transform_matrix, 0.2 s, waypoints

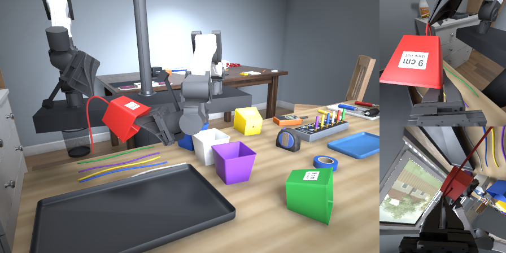R 419 -209 219, 78 57 -27, -61 60 -51, 2. L 442 -97 141, -41 -84 -34, -91 41 7, 1. Camera 1145 -143 364, -90 26 -34, 29 96 -3
right matrix: 0.128 -0.614 0.779 0.419 -0.561 0.603 0.568 -0.209 -0.818 -0.509 -0.267 0.219; gripper: 0.002
left matrix: -0.080 -0.908 -0.411 0.442 -0.342 0.412 -0.845 -0.097 0.936 0.073 -0.344 0.141; gripper: 0.001

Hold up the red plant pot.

right matrix: 0.128 -0.626 0.769 0.422 -0.559 0.595 0.577 -0.205 -0.819 -0.503 -0.274 0.217; gripper: 0.000
left matrix: -0.080 -0.909 -0.410 0.442 -0.342 0.411 -0.845 -0.097 0.936 0.073 -0.344 0.141; gripper: 0.000
